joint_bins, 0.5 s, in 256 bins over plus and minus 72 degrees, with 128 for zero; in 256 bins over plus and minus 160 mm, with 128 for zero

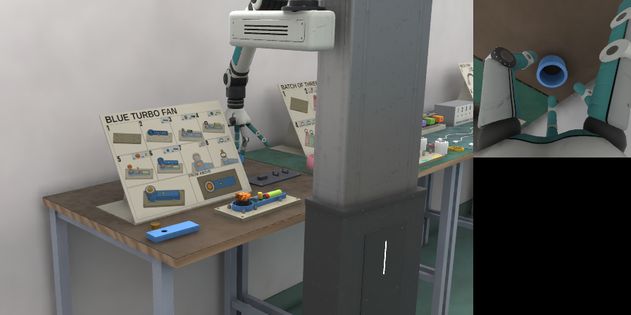R joints 17 92 47 0 41 -11, 682 -195 56, 0 0 -100, 99 -11 0, 86, tips 0 -51 146, 112 -36 130, 30 41 146, -30 41 146, -112 -36 130. Torso joints 969. Base. Camera -951 1024 518, 78 -58 -24, -60 -80 1

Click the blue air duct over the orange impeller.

128 136 118 128 130 128 110 128 134 128 128 128 128 125 123 128 131 123 128 128 128 128 128 128 128 128
